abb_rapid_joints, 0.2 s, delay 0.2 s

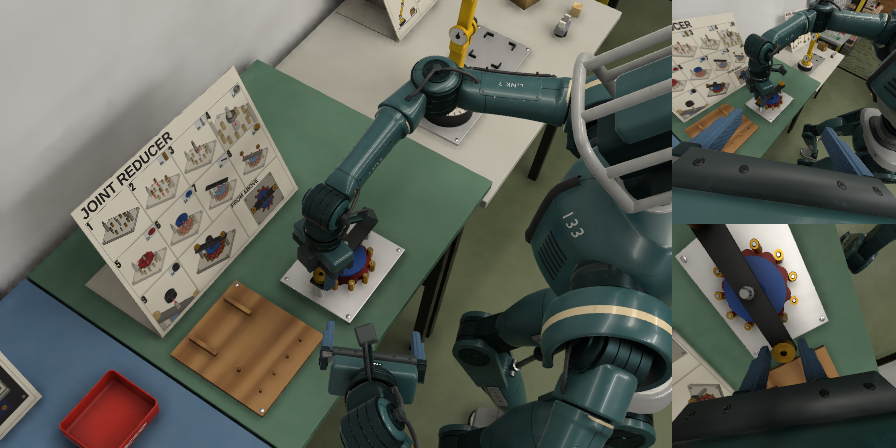R joints 87 3 -98 71 -91 82 -165, 490 41 82, 0 0 -100, -80 60 -1, 38. L joints 23 61 12 114 -57 93 -42, 368 266 321, 13 -85 -51, -99 -13 -3, 110. Torso joints 380. Base. Camera 340 815 1363, 10 -57 -82, -97 -23 4
T_ROB_R: MoveAbsJ [86.8,3.1,-97.9,70.9,-90.7,81.5,-164.9], vmax, fine, tool0;
T_ROB_R: g_MoveTo 38.0;
T_ROB_L: MoveAbsJ [23.0,60.7,12.1,113.5,-56.7,92.7,-42.0], vmax, fine, tool0;
T_ROB_L: g_MoveTo 110.0;
Set_torso [380.0];
Set_base [0.0,0.0,0.0];

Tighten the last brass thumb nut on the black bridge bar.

T_ROB_R: MoveAbsJ [86.8,3.1,-97.8,70.8,-90.7,81.6,-157.8], vmax, fine, tool0;
T_ROB_R: g_MoveTo 24.0;
